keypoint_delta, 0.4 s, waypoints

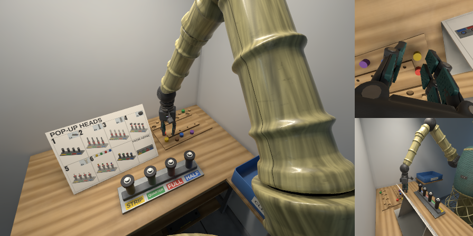R -48 586 621, 1 100 -1, -100 1 6, 39. Base. Camera 712, 0 63 78, 100 0 0

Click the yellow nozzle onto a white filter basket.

R482559530497499492500499511 B500500500
